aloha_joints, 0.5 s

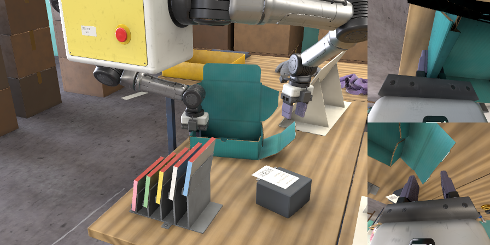R joints 79 49 -117 93 87 -55 -15, 483 -302 995, -7 9 -99, 86 -50 -10, 50. L joints 37 19 -84 89 39 -78 92, 372 30 865, 0 0 -100, 32 -95 0, 10. Torso joints 562. Base. Camera -806 -699 1535, 77 51 -40, 54 -84 -3
[0.643, 0.324, -1.470, 1.548, 0.688, -1.354, 1.605, 0.10, 1.377, 0.856, -2.039, 1.627, 1.512, -0.956, -0.260, 0.54, 0.562, 0.000, 0.000, 0.000]

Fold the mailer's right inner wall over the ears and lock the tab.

[0.638, 0.323, -1.473, 1.538, 0.685, -1.343, 1.602, 0.09, 1.250, 0.864, -1.970, 1.371, 1.732, -0.881, -0.035, 0.54, 0.563, 0.000, 0.000, 0.000]
